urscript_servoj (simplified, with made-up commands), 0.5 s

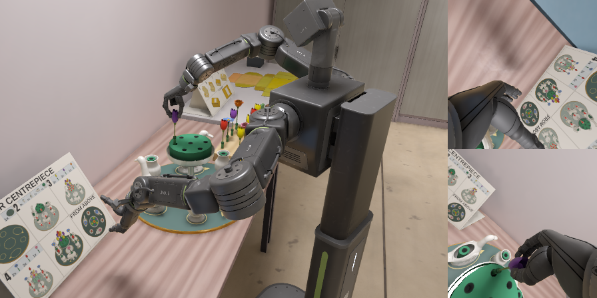R joints 114 -1 -104 86 80 -63 71, 507 152 303, -1 -1 -100, 92 38 -2, 18, tips 13 21 104, 20 50 105, 5 54 104, -8 35 50, -18 34 45. L joints 83 119 -109 122 60 -29 -152, 358 543 166, 96 17 -22, 21 3 98, 81, tips 13 12 103, 17 -91 104, 4 -92 105, -11 -92 102, -23 -90 84. Torso joints 755. Base. Camera -456 1015 864, 57 -67 -48, -75 -66 3
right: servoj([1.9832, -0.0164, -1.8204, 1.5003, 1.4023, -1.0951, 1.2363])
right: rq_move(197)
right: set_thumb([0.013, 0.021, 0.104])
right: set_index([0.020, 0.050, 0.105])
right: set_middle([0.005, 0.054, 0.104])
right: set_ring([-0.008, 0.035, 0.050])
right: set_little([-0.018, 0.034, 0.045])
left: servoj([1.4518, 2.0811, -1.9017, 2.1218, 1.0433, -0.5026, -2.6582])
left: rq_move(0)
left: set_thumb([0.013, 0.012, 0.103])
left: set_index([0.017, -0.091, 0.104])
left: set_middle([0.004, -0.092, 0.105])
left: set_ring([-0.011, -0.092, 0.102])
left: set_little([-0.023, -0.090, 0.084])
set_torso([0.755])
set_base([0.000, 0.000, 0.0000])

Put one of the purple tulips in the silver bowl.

right: servoj([1.9950, -0.0136, -1.8060, 1.4935, 1.4193, -1.1094, 1.2193])
right: rq_move(175)
right: set_thumb([0.013, 0.017, 0.105])
right: set_index([0.020, 0.054, 0.106])
right: set_middle([0.005, 0.058, 0.104])
right: set_ring([-0.008, 0.035, 0.051])
right: set_little([-0.018, 0.034, 0.046])
left: servoj([1.4511, 2.0837, -1.9003, 2.1242, 1.0440, -0.5028, -2.6593])
left: set_middle([0.004, -0.091, 0.105])
left: set_ring([-0.010, -0.092, 0.101])
left: set_little([-0.023, -0.090, 0.085])
set_base([0.000, 0.000, -0.0001])
